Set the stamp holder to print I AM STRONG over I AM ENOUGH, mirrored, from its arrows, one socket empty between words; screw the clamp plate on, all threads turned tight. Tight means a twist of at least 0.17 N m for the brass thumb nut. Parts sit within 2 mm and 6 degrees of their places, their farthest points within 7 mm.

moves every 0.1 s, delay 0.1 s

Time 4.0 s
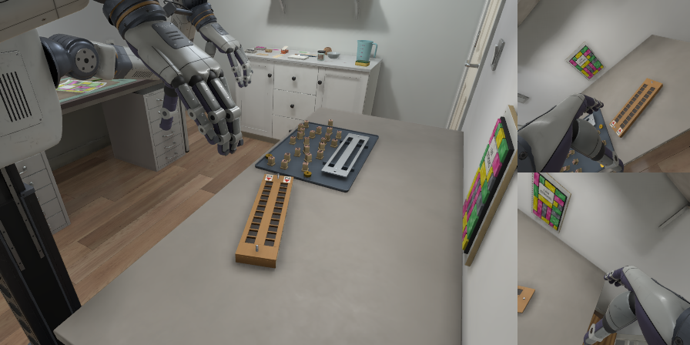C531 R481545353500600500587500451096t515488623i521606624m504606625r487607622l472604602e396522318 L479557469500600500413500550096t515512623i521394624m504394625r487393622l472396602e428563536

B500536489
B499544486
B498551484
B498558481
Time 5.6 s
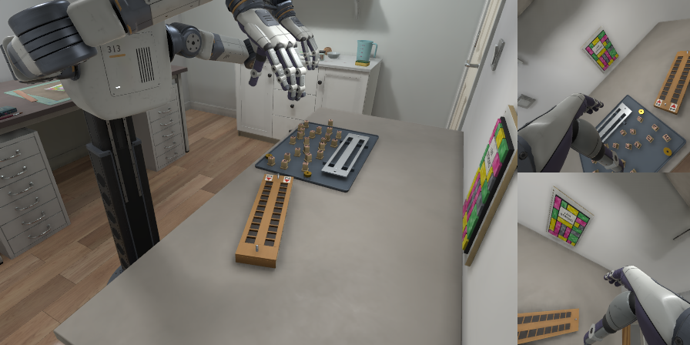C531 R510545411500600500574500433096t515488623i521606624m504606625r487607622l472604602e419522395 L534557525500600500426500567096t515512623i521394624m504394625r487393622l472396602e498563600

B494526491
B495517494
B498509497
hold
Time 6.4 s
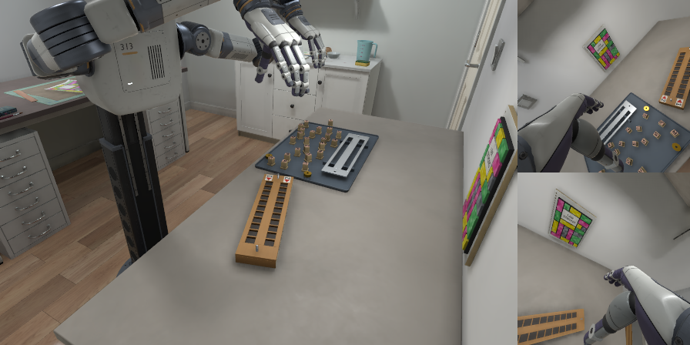C531 R512545416500600500573500431096t515488623i521606624m504606625r487607622l472604602e420522401 L538557528500600500427500569096t515512623i521394624m504394625r487393622l472396602e504563605

hold
Li499500500m500508500r500503501
Li497500500m500530494r500525500l501510505
Li495500500m501552474r501555484l504540505
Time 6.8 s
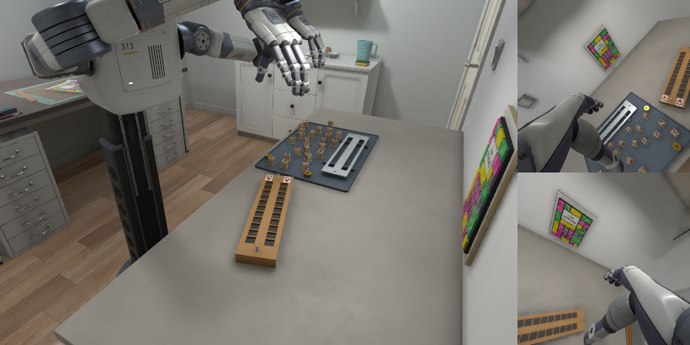C531 R512545416500600500573500431096t515488623i521606624m504606625r487607622l472604602e421522402 L538557529500600500427500569096t515512623i520394624m504407624r487402623l472398604e504563605

Li495500500m502550454r502558458l507562483
Lm502528458r502536448l506550456
Lr501511463l503522457
Ll500501478
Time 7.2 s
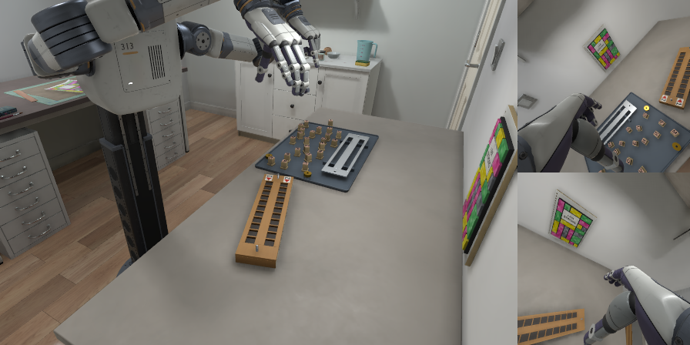C531 R512545416500600500573500431096t515488623i521606624m504606625r487607622l472604602e421522402 L538557529500600500427500569072t515512623i515395624m506456576r490460571l479462569e504563605

Ll500500494
Ll501500498
Ll501500498
Ll501500498
Ll500500498
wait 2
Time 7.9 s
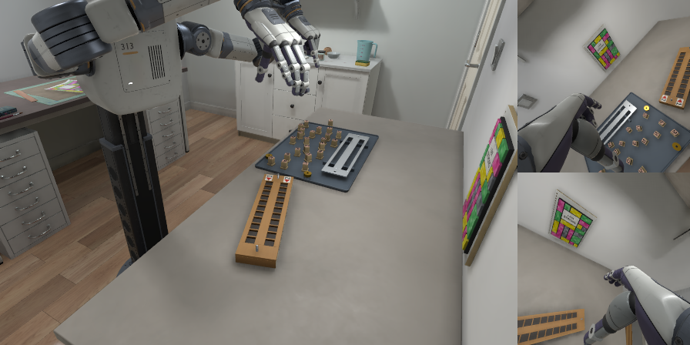C531 R512545416500600500573500431096t515488623i521606624m504606625r487607622l472604602e421522402 L538557529500600500427500569072t515512623i515395624m506456575r490460566l479461560e504563605

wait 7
R493500497 L503509506500499500500t500497501i500506501
R484500493 L506519513t500488502i500517502
R472500488 L510530520500498500500t500489501i500516501
R462500484 L513539525500497500500t500488500i500513500
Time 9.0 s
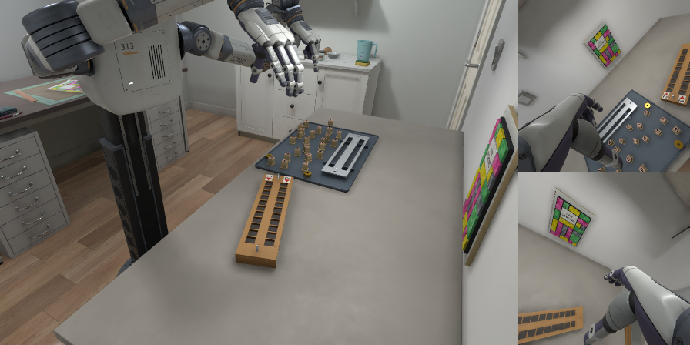C531 R506545413500600500573500431096t515488623i521606624m504606625r487607622l472604602e415522397 L541565534500600500426500568055t515502625i515410625m506456575r490460566l479461560e500574605

R453500480 L515545529500497500500t500491500i500512500
R448500477 L516548531501497500500t500489500i500513500
R445500476 L517548532501496500500t500488500i500512500
R443500476 L517549533500496499500t500490500i500511500
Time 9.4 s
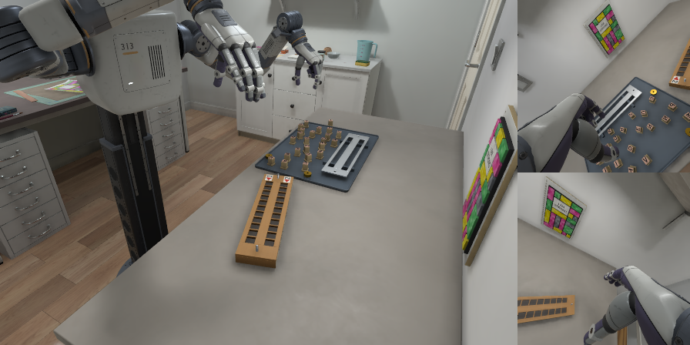C531 R484545404501600500573499431096t515488623i521606624m504606625r487607622l472604602e395525387 L548585547499600500423500564034t515489625i515425625m506456575r490460566l479461560e486592603

R443500476 L517549533500496499500t500490500i500505500e466523501
R444500476 L517549532501496499500t500491500i500504500
R444500476 L517549532501497500500t500498500i500501500
R445499476 L516547530500497500500t500491498i501513497m500500498r500500498l500499498
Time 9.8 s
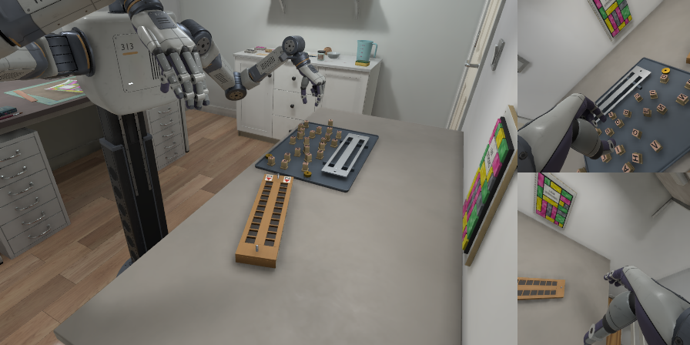C531 R460545394501600500573499431096t515488623i521606624m504606625r487607622l472604602e370529381 L555606561500600500420500560021t515479625i515431625m506456575r490460566l479461560e473600603

R444500475 L513546526500497499500t500496500i500501500m500500499r501500500l500500499
R444500476 L510544519501498499500t501489498i501509498m500500499r500500499l501500499
R448500478 L506537511t500500501i499494501m500500501r500500501l501500500
R453500479 L503529504500499500500
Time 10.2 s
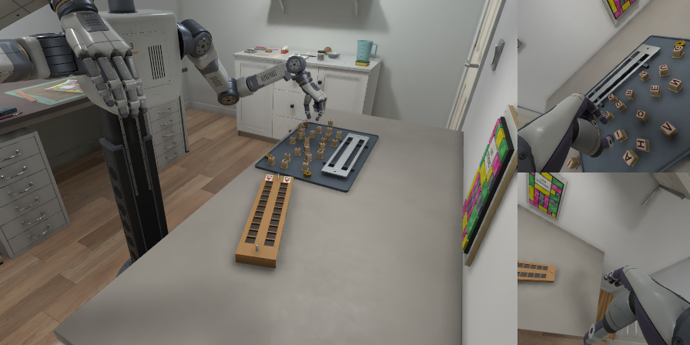C531 R436545384500600500573500431096t515488623i521606624m504606625r487607622l472604602e345534384 L559624569500600500418500558009t516471624i516438624m507456573r490460566l479461559e467605601

R462500483 L501519501
R472500488 L500510500
R484500493
R492500497 L501501500
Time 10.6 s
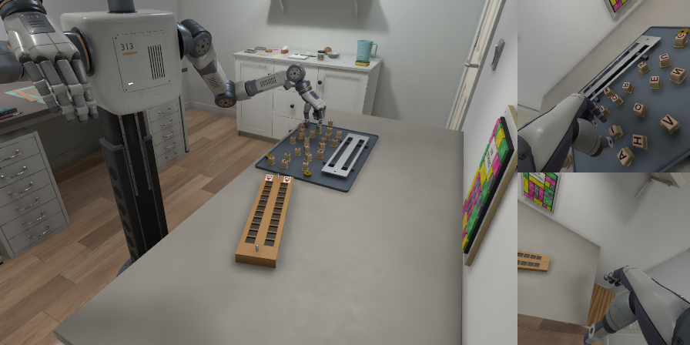C531 R423545378500600500573500431096t515488623i521606624m504606625r487607622l472604602e333536388 L559630570500600500418500557016t515474625i515432625m507456574r490460566l479461559e465606600

R498500499
R500500499
hold
hold
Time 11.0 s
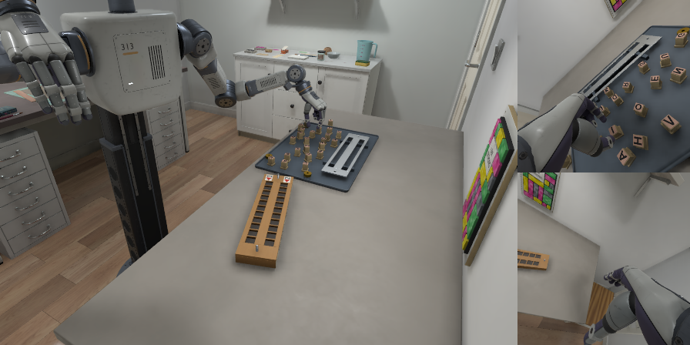C531 R423545378500600500573500431096t515488623i521606624m504606625r487607622l472604602e332536389 L560630570500600500418500557016t515474625i515432625m507456574r490460566l479461559e465606600

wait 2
L499505500
L498511499
L498515499
L499515500
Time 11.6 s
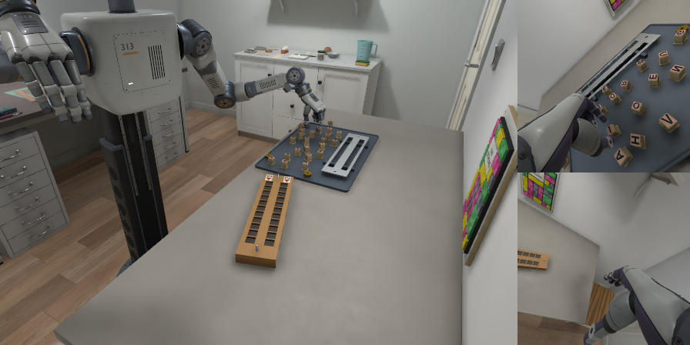C531 R423545378500600500573500431096t515488623i521606624m504606625r487607622l472604602e332536389 L559633569500600500418500557016t515474625i515432625m507456574r490460566l479461559e464607599

L500514500
L500510500
L500505500
hold
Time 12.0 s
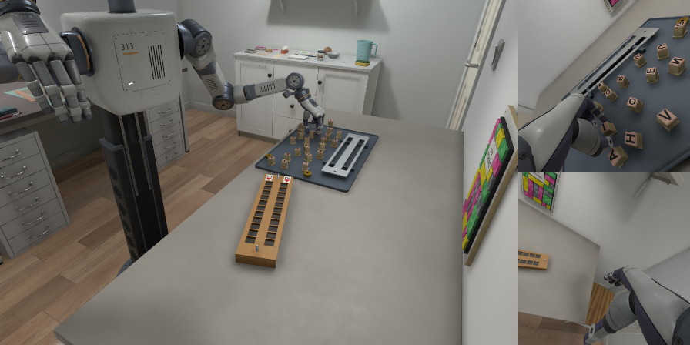C531 R423545378500600500573500431096t515488623i521606624m504606625r487607622l472604602e332536389 L559638569500600500418500557016t515474625i515432625m507456574r490460566l479461559e463608598

hold
Lt500493499i500504500
hold
Lt500494500i500504500
Lt500497500i501504500
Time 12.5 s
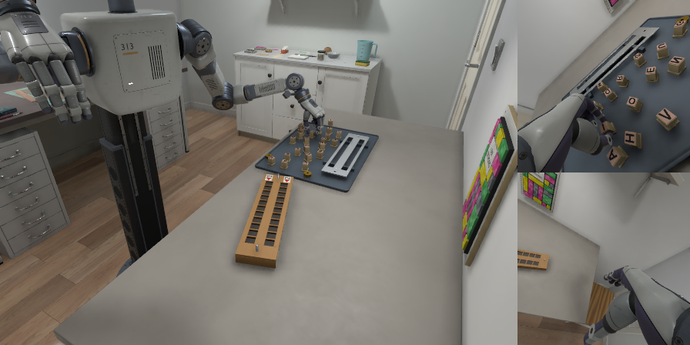C531 R423545378500600500573500431096t515488623i521606624m504606625r487607622l472604602e332536389 L559638569500600500418500557008t515468624i515435625m507456574r490460566l479461559e463608598

Lt500497500i501504500
Lt499500500i500501500
Lt500494498i500505498m500500499r500500499
Lt501487496i501512496m500500497r500500497l500500498
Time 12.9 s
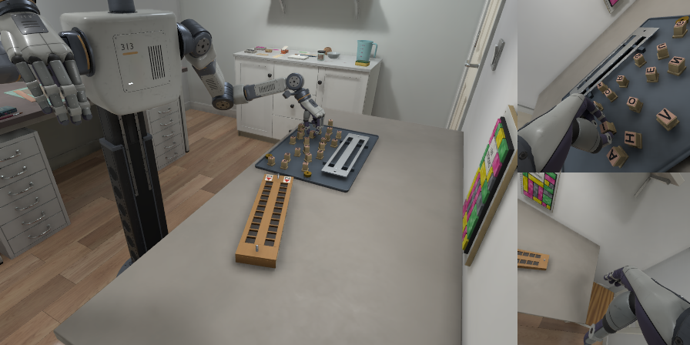C531 R423545378500600500573500431096t515488623i521606624m504606625r487607622l472604602e332536389 L559638569500600500418500557006t515468624i515437625m507456574r490460566l479461559e463608598

L500499500t502483494i502516495
L500494500m500500497r500500497l501500497
L500488500m500500497r500500497
L500482500m500500497r500500497l501499498
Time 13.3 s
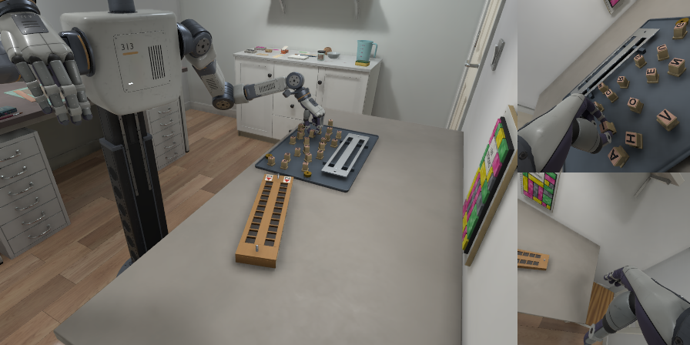C531 R423545378500600500573500431096t515488623i521606624m504606625r487607622l472604602e332536389 L559635569500600500418500557004t515466624i515438625m507456570r490460562l479461556e463608599

L500480500i503516494m500500497r500500497l500500498
L500487500
Lm500500497r500499497l500500498
hold
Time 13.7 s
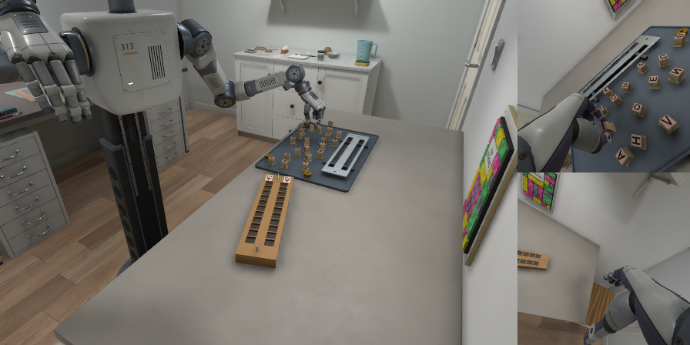C531 R423545378500600500573500431096t515488623i521606624m504606625r487607622l472604602e332536389 L559630569500600500418500557004t515466624i516438625m507456567r490460559l479461554e465606600

Li502515495m500500497r500499498l500499498
hold
Lm500499498r500499499l500499499
hold
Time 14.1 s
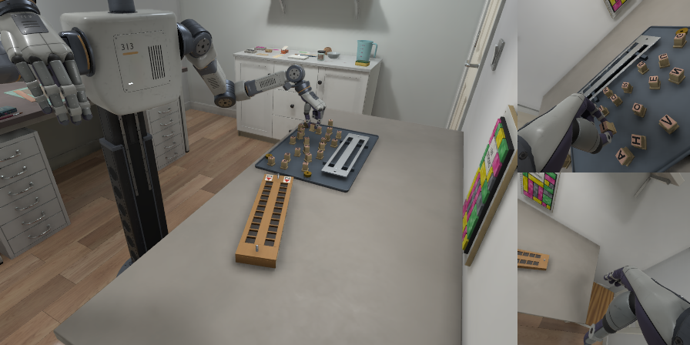C531 R423545378500600500573500431096t515488623i521606624m504606625r487607622l472604602e332536389 L559630569500600500418500557004t515466624i516438625m507455564r490459557l478459552e465606600

hold
L500490500m500500499r499499499l500499499
L499480497
L495474489500499500500
L490475479500497500500
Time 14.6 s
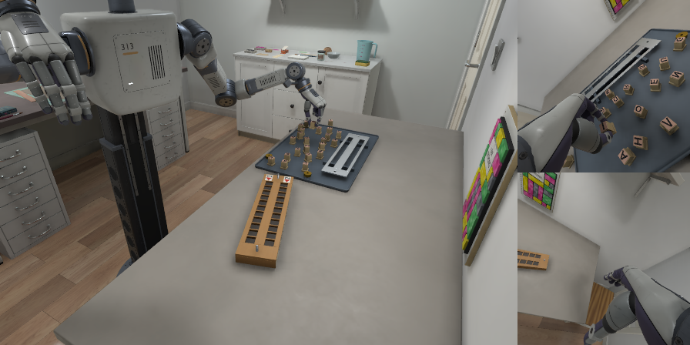C531 R423545378500600500573500431096t515488623i521606624m504606625r487607622l472604602e332536389 L559625568500600500418500557004t515466624i515438625m507455563r490458556l478458551e466605601

L483481465500495500500
L478490453500494500500
L475496446500494500500
L474499444500494500500e501513481
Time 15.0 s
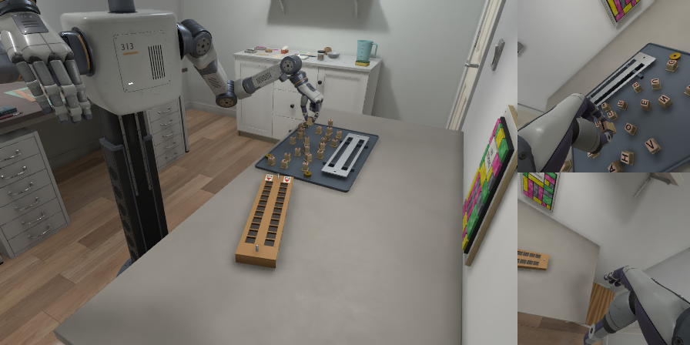C531 R423545378500600500573500431096t515488623i521606624m504606625r487607622l472604602e332536389 L551618552500600500414500550004t515466624i515438625m507455563r490458556l478458551e466608598

L473500445500494500500e504514478
L473500445500494501500
L474500445499494501500
L474500444499493500500
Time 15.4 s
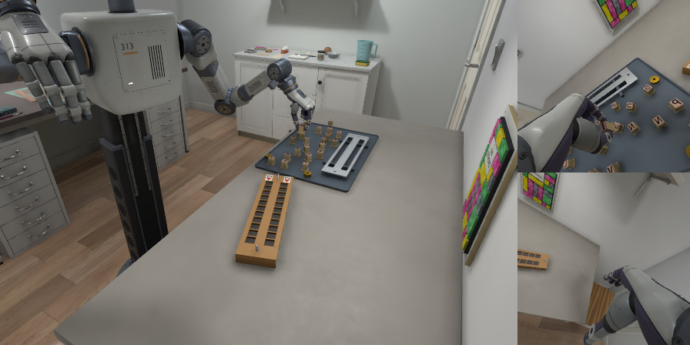C531 R423545378500600500573500431096t515488623i521606624m504606625r487607622l472604602e332536389 L539618529500600500409500542004t515466624i515438625m507455563r490458556l478458551e469613588

L474500445500493500500
L474500445500494501500
L474500444500494501500
L473500444500494500500
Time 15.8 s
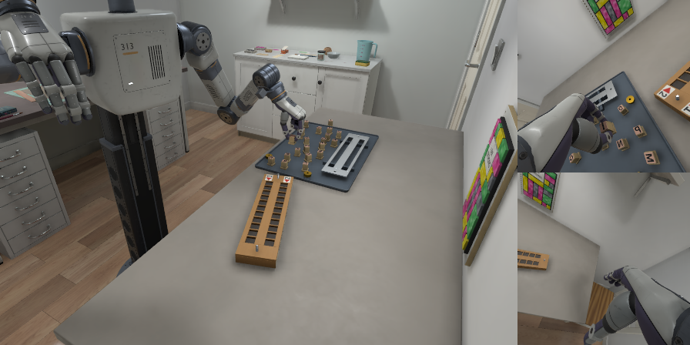C531 R423545378500600500573500431096t515488623i521606624m504606625r487607622l472604602e332536389 L528618505500600500406500533004t515466624i515438625m507455563r490458556l478458551e475619570

L473500444500494500500
L473501445500494500500
L475503448500494500500
L477507452500495500500
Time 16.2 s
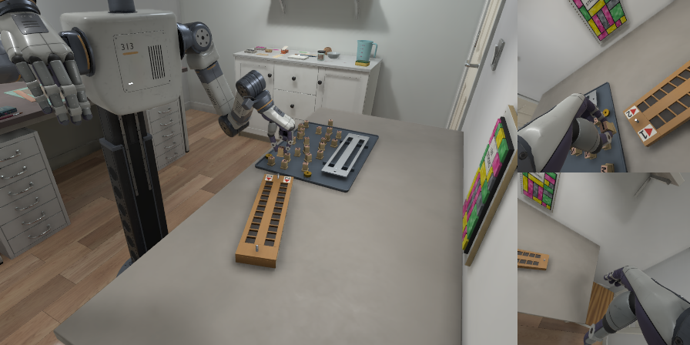C531 R423545378500600500573500431096t515488623i521606624m504606625r487607622l472604602e332536389 L517618482500600500403500524004t515466624i515438625m507455563r490458556l478458551e476622547

L483515464499496501500
L489522477t503485495r500499500
L494525489500499500500
L498523497
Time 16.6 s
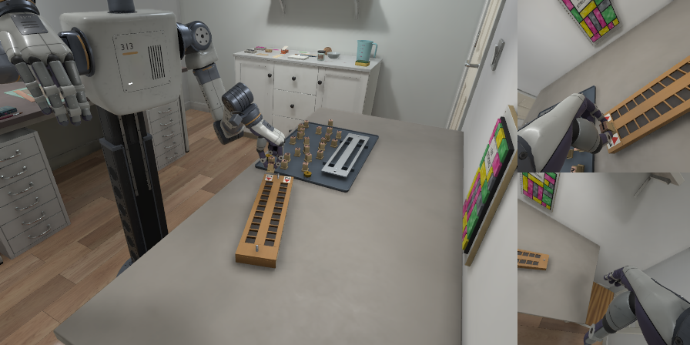C531 R423545378500600500573500431096t515488623i521606624m504606625r487607622l472604602e332536389 L510625468500600500402500519004t516466624i515438625m507455563r490457556l478458551e471624540

L500516500
L500509500
L500504500
hold
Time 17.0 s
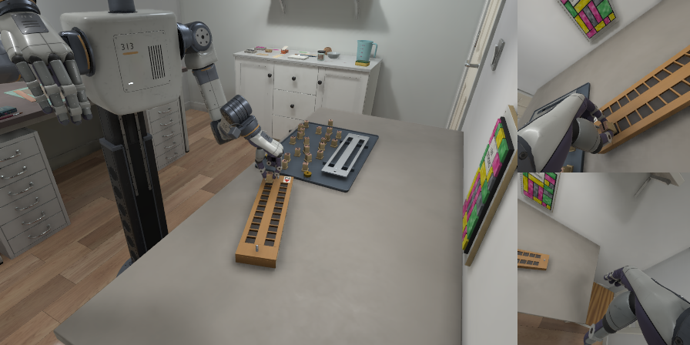C531 R423545378500600500573500431096t515488623i521606624m504606625r487607622l472604602e332536389 L510631467500600500402500519004t516466624i515438625m507455563r490457556l478458551e469624542

hold
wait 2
L500500500500501500500
L500501499500504500500
L500502499500505500500
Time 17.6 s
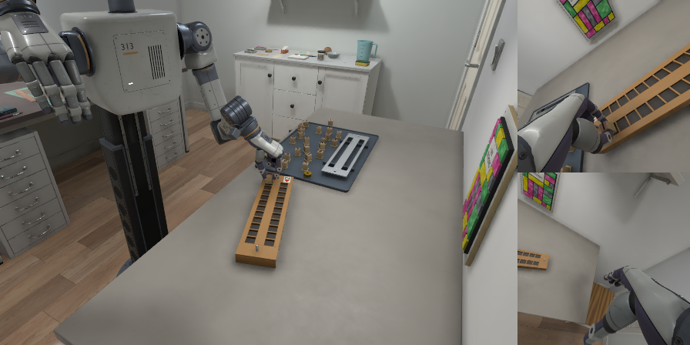C531 R423545378500600500573500431096t515488623i521606624m504606625r487607622l472604602e332536389 L510631467500600500402500521004t516466624i515438625m507455563r490457556l478458551e469624543

L500503499
L500504500
L500505500
L500505500
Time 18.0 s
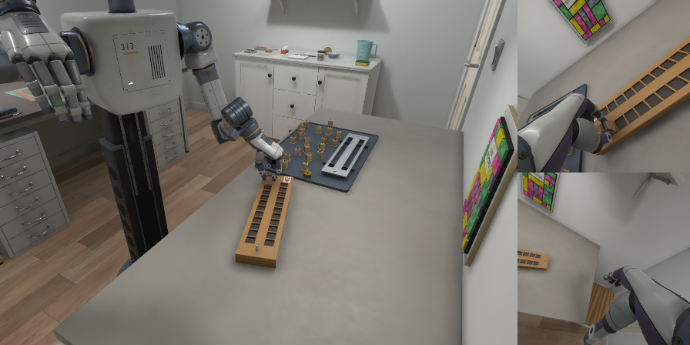C531 R423545378500600500573500431096t515488623i521606624m504606625r487607622l472604602e332536389 L510633467500600500403500523005t516466624i515438625m507455563r490457556l478458551e469624544

hold
L500501500t500485495
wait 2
Lt501490497i502510497
Lt500498499i500502499
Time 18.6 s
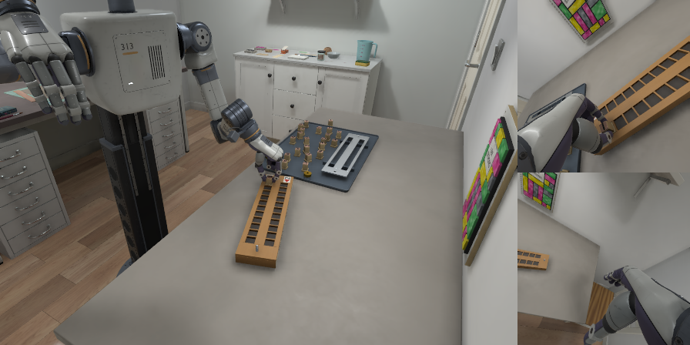C531 R423545378500600500573500431096t515488623i521606624m504606625r487607622l472604602e332536389 L510633467500600500403500523005t516466624i515438625m507455563r490457556l478458551e469624545

Lt500502500i500499500
Lt500503500i500497500
Lt500506500i500495500m500500501r500500501l500500501
Lt500506500i500494500m500501505r500501502l501502504
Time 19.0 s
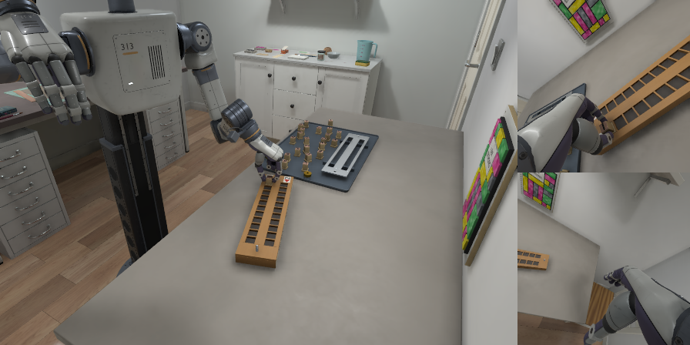C531 R423545378500600500573500431096t515488623i521606624m504606625r487607622l472604602e332536389 L510634467500600500403500523009t516469624i516436625m507455563r490457556l478458551e469624545

Lt499505500i499497500m500501506r500502506l500501503
Lm499500506r500501504l501502505
L500497500m499500506l500500503
L500488500m500500502r500502503l500500503
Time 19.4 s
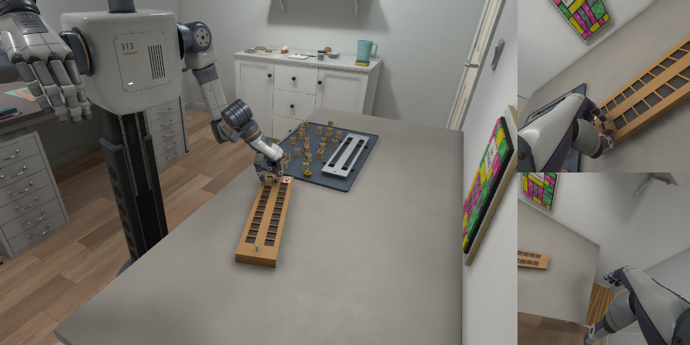C531 R423545378500600500573500431096t515488623i521606624m504606625r487607622l472604602e332536389 L510634467500600500403500523016t515475624i515431625m506456569r490459561l478460556e469624545

L502478502500499500500m500500502r500502503l500500502
L505472509500497500500m500500502r500501503
L511472518500495500500l501500501
L520479531500491500500m500500502r500499502l501500501e513496509
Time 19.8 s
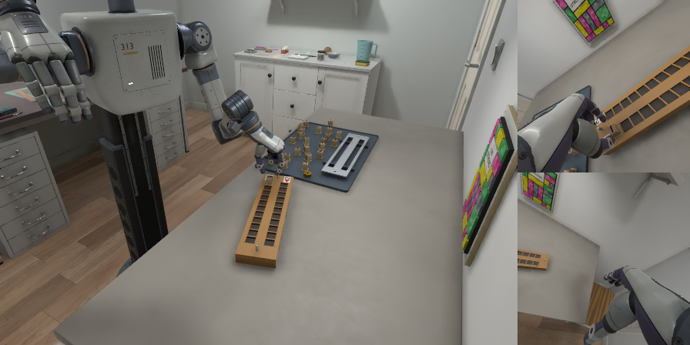C531 R423545378500600500573500431096t515488623i521606624m504606625r487607622l472604602e332536389 L511624470500600500402500521016t515475624i515431625m506456572r490461565l478460558e472623541

L526488542500488500500e511497520
L530496550500486500500l500501501e506498527
L532499552500485500500e502498529
L532500552501485500500e502497528
